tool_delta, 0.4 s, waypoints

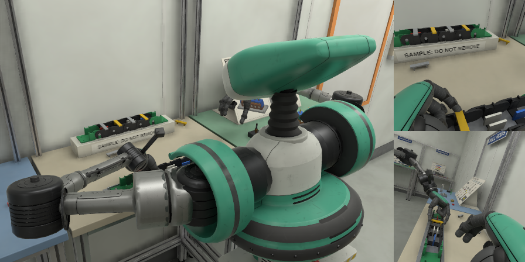R 153 536 1182, -29 80 -53, -84 -47 -26, 69, tips 15 5 125, 23 89 125, 6 89 126, -10 40 66, -22 39 59. L -110 641 972, 49 80 35, 57 1 -82, 32, tips 16 -15 124, 15 -79 125, 7 -45 63, -10 -43 56, -22 -42 51. Base. Camera 1562, 2 45 89, 100 -4 0

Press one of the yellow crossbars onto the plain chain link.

R500500499t500500500i500500500m500499500r500500500l500500500 L500500500500500500501t499501500i500499500m500500500r500501500l500500500 B500500500
